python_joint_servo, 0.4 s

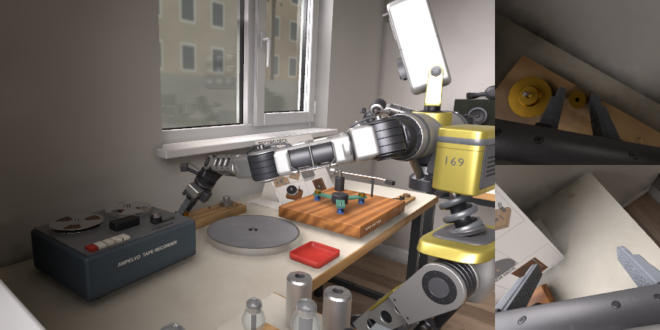R joints 78 67 -63 97 -116 80 41, 549 -404 951, 54 -14 -83, -24 -97 0, 110. L joints 70 43 -77 55 -127 53 48, 660 432 773, 53 26 -81, 44 -90 0, 35. Torso joints 314. Base. Camera -435 1052 1172, 76 -62 -19, -63 -77 1
right.servo_j([1.355, 1.170, -1.105, 1.687, -2.016, 1.395, 0.716])
right.gripper.move(0.110)
left.servo_j([1.219, 0.755, -1.347, 0.958, -2.224, 0.933, 0.836])
left.gripper.move(0.035)
torso.move(0.314)
base.move(0.000, 0.000, 0.000)

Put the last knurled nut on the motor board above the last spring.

left.servo_j([1.213, 0.747, -1.348, 0.945, -2.227, 0.923, 0.837])
left.gripper.move(0.014)
